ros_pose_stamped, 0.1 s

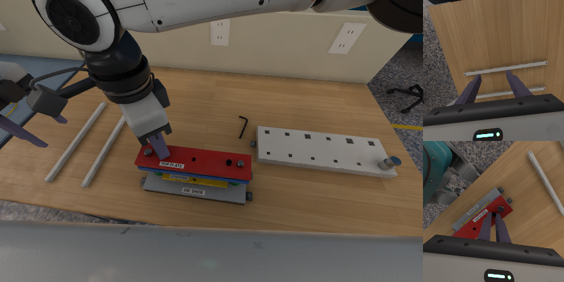R 324 122 135, 0 0 -100, 81 58 0, 12. L 400 461 88, 0 0 -100, 99 -10 0, 73. Camera 141 2 449, 56 2 -83, 4 -100 0
right_pose: {position: {x: 0.3237, y: 0.1221, z: 0.1351}, orientation: {x: -0.457, y: -0.890, z: 0.001, w: 0.000}}
right_gripper: {position: 0.0123}
left_pose: {position: {x: 0.4005, y: 0.4610, z: 0.0884}, orientation: {x: 0.743, y: 0.669, z: 0.000, w: 0.001}}
left_gripper: {position: 0.0729}

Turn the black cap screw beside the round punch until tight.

right_pose: {position: {x: 0.3208, y: 0.1210, z: 0.1351}, orientation: {x: -0.652, y: -0.758, z: 0.001, w: 0.001}}
right_gripper: {position: 0.0083}
left_pose: {position: {x: 0.4003, y: 0.4613, z: 0.0882}, orientation: {x: 0.743, y: 0.669, z: 0.000, w: 0.001}}
